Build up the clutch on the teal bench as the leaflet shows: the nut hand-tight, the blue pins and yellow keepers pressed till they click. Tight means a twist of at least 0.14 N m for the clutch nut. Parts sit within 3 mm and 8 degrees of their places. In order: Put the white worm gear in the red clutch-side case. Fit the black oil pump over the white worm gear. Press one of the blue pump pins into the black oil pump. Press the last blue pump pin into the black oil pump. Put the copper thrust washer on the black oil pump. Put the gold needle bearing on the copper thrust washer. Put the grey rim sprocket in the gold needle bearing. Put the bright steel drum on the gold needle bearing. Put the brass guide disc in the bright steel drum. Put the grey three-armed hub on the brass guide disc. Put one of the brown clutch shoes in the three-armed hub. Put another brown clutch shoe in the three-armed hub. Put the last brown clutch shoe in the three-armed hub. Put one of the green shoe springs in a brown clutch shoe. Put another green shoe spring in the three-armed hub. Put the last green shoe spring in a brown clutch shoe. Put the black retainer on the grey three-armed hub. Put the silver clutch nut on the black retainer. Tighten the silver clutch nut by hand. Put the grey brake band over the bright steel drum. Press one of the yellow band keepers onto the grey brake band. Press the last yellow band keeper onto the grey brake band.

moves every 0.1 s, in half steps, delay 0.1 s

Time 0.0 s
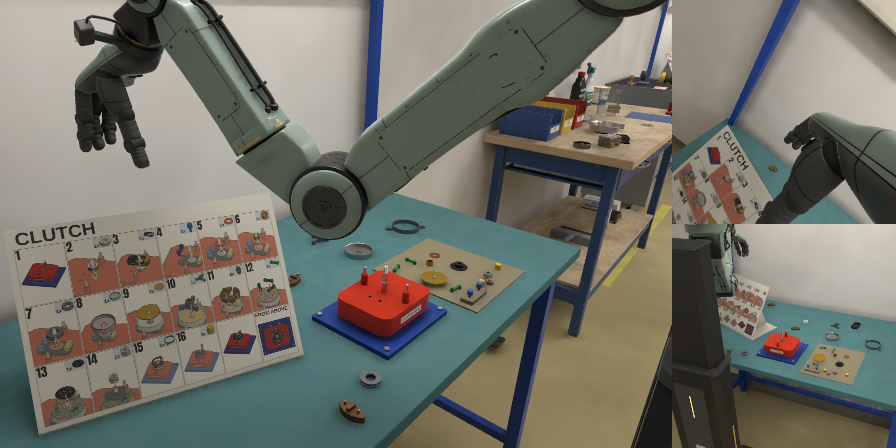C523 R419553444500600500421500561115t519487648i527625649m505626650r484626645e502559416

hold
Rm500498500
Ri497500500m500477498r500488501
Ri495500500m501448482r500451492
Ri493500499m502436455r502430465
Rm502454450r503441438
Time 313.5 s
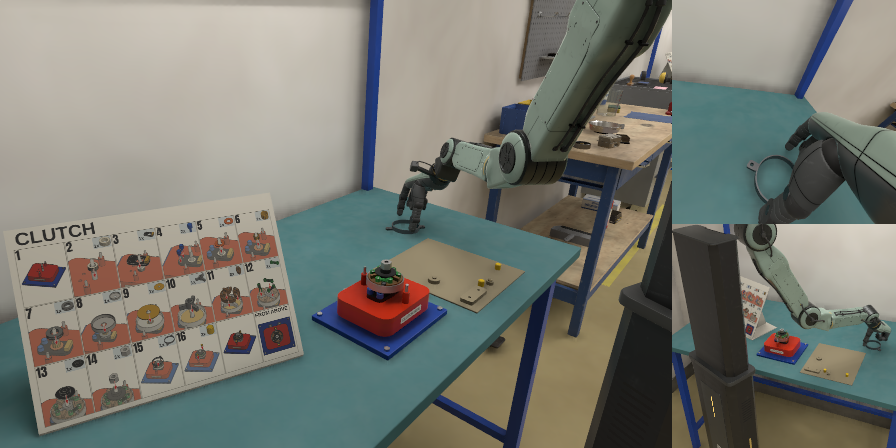C523 R555638593475597495481500598064t519500649i519613650m508552589r487548580e593563484

R501508502
R503518503500502500500
R501520504
R498516501
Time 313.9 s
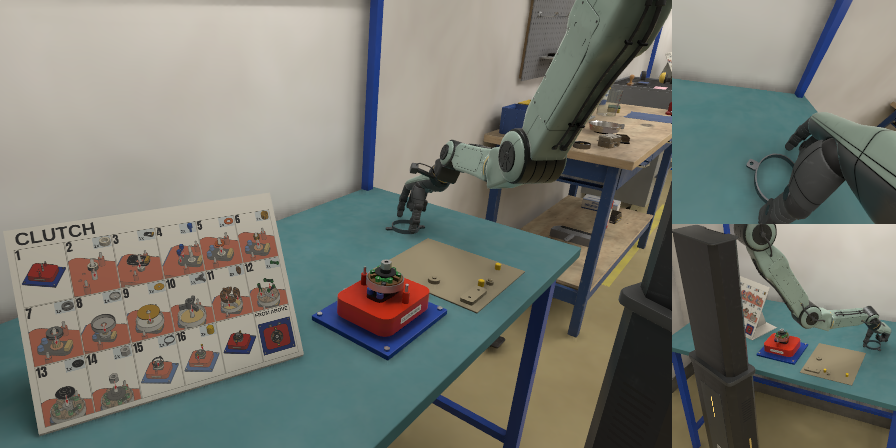C523 R555641593475597496482500598064t519500649i519613650m508552589r487548580e593562486

hold
hold
R502500499
Rt500501499i500496500
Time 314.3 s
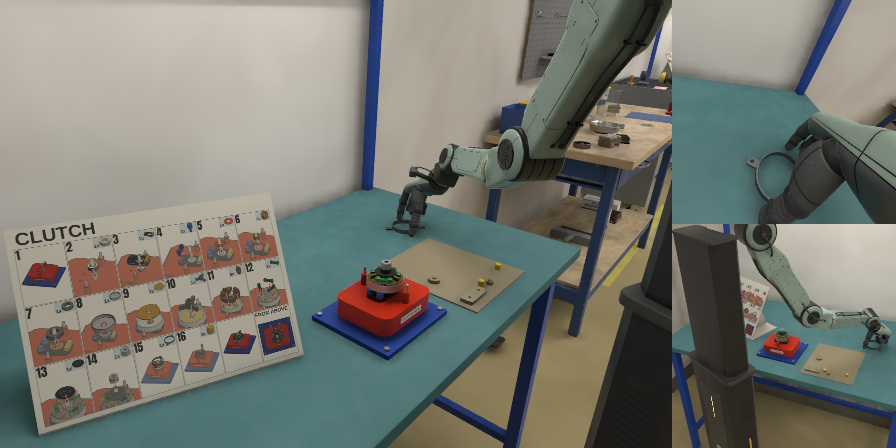C523 R555642593475597496482500598064t519500649i519613650m508552589r487548580e593562486

Rt500503499i500495500
Rt500504500i500495500
Rt500506500i500495500
Rt500506500i500495500
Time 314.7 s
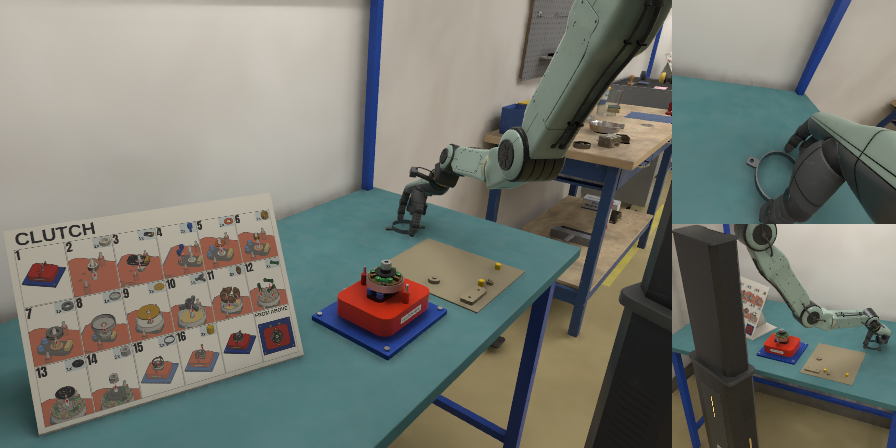C523 R555642593475597496482500598058t520502649i520607650m508552589r487548580e593562486

Rt500505500i500495500
Rt500505500i500495496
Rt500505498i500495494
Rt500505500i500497501
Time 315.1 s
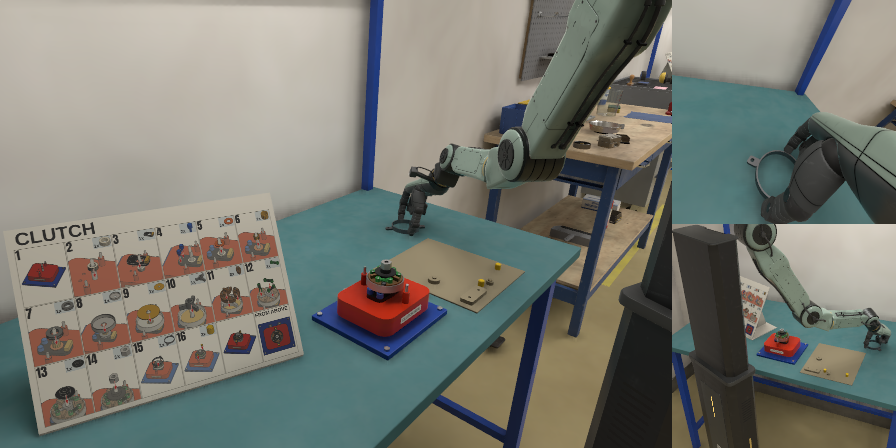C523 R555642593476597496482500598051t520506648i519602648m508552589r487548580e593562486

Rt500510501i501493504m500500497r500500497
Rt500514501i501487503m500500496r500500496
hold
Rt500515499i501485497m500500496r500500497
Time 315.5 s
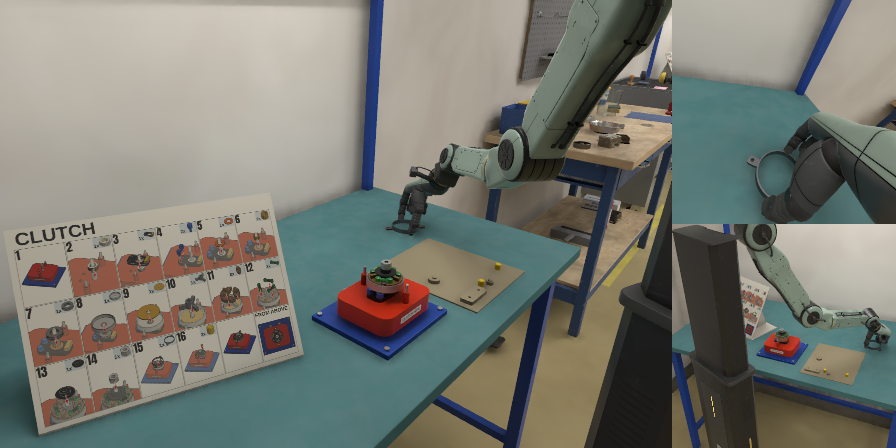C523 R555642593476597496482500598050t520508649i520602650m508552586r487548577e593562486

Rm500500496r500500497
Rm500500496r500500497
Rt501516500m500500496r500500497
Ri501487499m500500496r500501497
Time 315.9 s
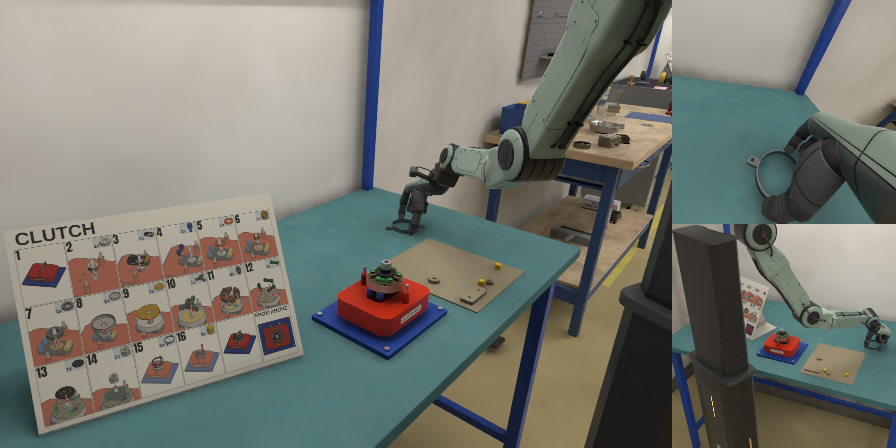C523 R555642593476597495482500598049t519508648i519601648m508552582r487548573e593562486

R500492500
R499474498m500501497r500501497
R492458491500502500500
R485454476500508500500
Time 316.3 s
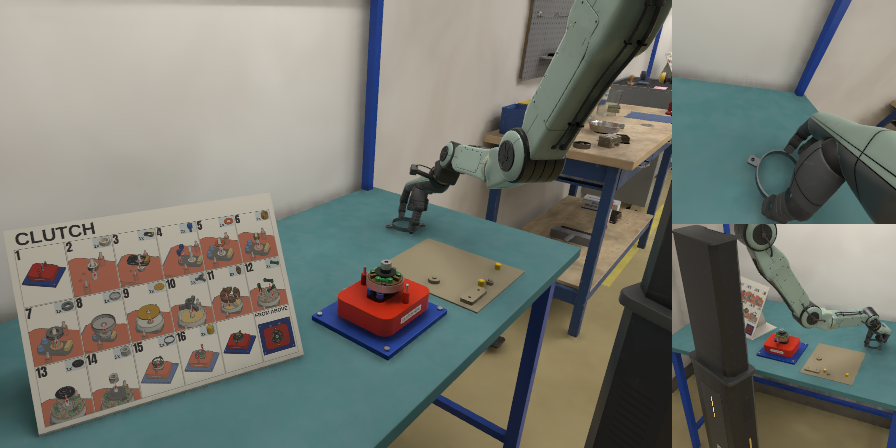C523 R555638593475597496482500598049t520508649i519601648m508553577r487550569e593563483

R472458455500516500500i502486499m500501499r499502499
R458466433499522498500
R449470420499526498500
R448470418500526500500
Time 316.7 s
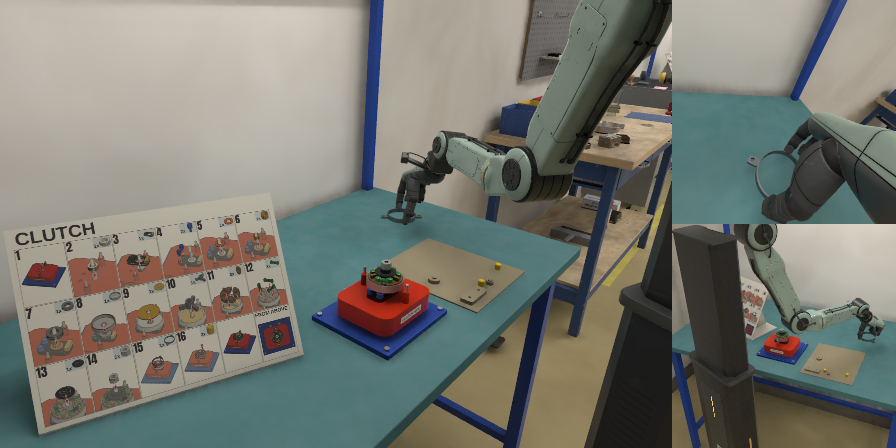C523 R549630584476597498493500600050t520509649i520601648m508554576r486551568e592568472

R448470418500526500500
R448472418498528501500
R448472418498528501500
R447472417497526500500
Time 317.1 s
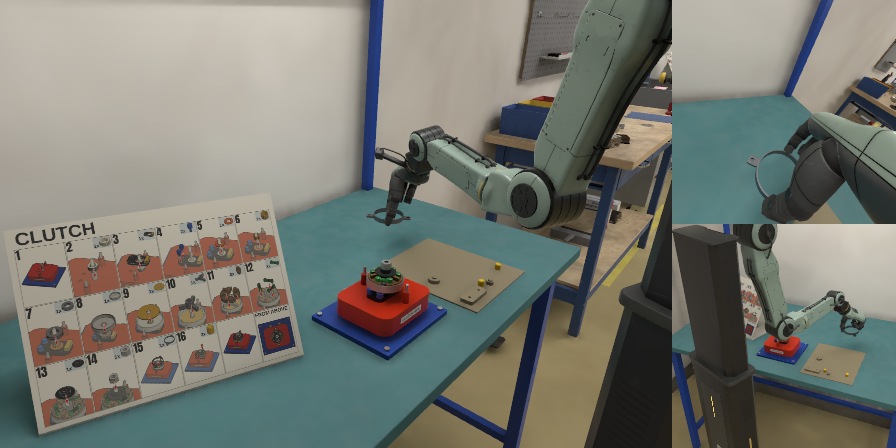C523 R537623563476597505518499598050t520509649i520601648m508554575r486552568e592573453

R445470418497526500500
R447470419499528498500
R447472419499528498500
R447472417498526501500
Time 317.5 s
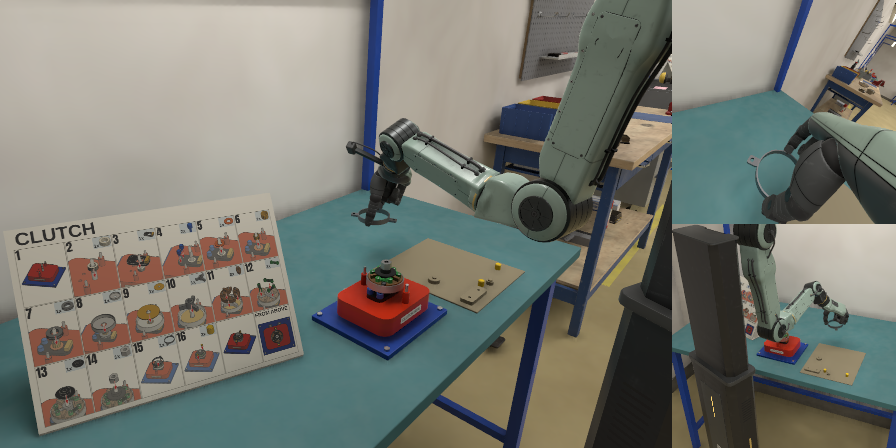C523 R526616545478597511539499592050t520509649i520601648m508554575r486552568e590574448

R445470418498526501500
R447472419497526500500
R449474425497524500500
R457478434497522500500
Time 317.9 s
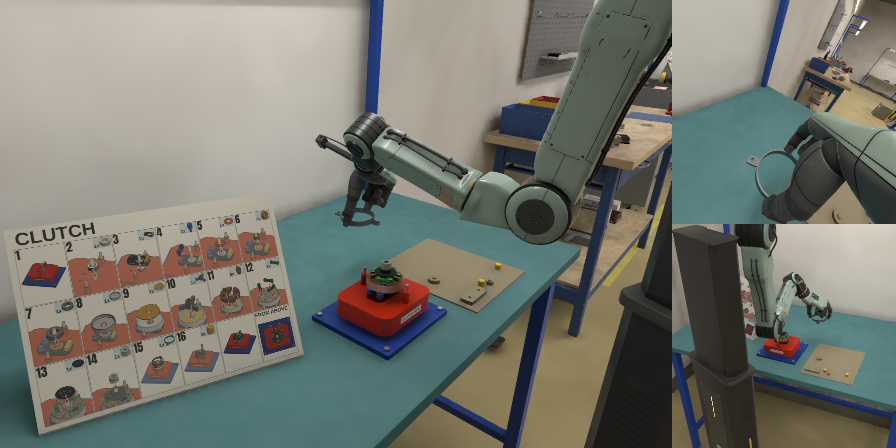C523 R516610529479597515555499584050t520509649i520601648m508554575r486552568e585573447

R467482449496516498500
R478488469496510498500
R487494485
hold
